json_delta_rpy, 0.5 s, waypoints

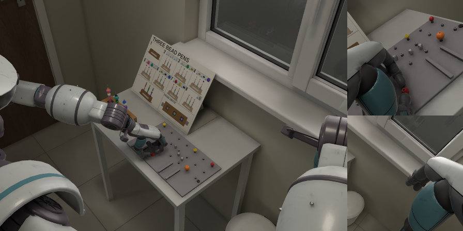R 594 -582 1176, -1 0 -100, 100 0 -1, 119, tips 21 -14 152, 30 130 154, 6 130 155. L 676 46 732, -4 -15 -99, -90 43 -3, 6, tips 24 -39 133, 26 -77 136, 9 -54 93. Base. Camera -16 -640 1823, 57 47 -67, 64 -77 0

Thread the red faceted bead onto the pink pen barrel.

{"right": {"position": {"x": -0.1, "y": -0.3, "z": -0.1}}, "left": {"position": {"x": 0.3, "y": -0.7, "z": -0.6}, "rotation": {"roll": 7.1, "pitch": -4.8, "yaw": 0.5}, "grip": 0.06, "thumb": {"thumb_x": 0.1, "thumb_y": 0.5, "thumb_z": 0.0}, "index": {"index_x": -0.2, "index_y": 0.5, "index_z": 0.1}, "middle": {"middle_x": 0.0, "middle_y": -0.1, "middle_z": -0.2}}, "base": {"forward": -0.1, "left": 0.0, "turn_left": 0.0}}
